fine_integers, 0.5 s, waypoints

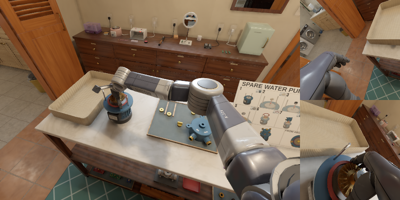R 653 61 138, 2 1 -100, 96 27 2, 96, tips 16 -17 120, 21 104 125, 4 104 125, -12 100 121, -28 97 106. L 379 442 317, 0 0 -100, -94 -35 -1, 96, tips 15 12 123, 21 -106 124, 4 -106 125, -13 -107 122, -28 -104 102. Base. Head -12 45. Camera 97 2 655, 70 -15 -70, -21 -98 1
65307,6090,13809,18912,25002,332,9600,1600,-1729,12030,2100,10427,12463,427,10365,12511,-1203,9954,12142,-2779,9748,10595,37887,44217,31705,-25739,17918,-34,9600,1503,1203,12307,2109,-10569,12422,399,-10622,12529,-1252,-10690,12154,-2811,-10438,10221,0,0,0,-2075,7867

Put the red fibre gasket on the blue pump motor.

65340,6038,13823,18951,24994,324,9600,1586,-2017,11858,2107,10741,12366,425,10652,12502,-1203,10254,12142,-2784,9973,10511,37889,44199,31710,-25746,17922,-23,9600,1503,1203,12307,2109,-10569,12422,399,-10622,12529,-1252,-10690,12154,-2811,-10438,10221,1,7,-2,-2077,7867
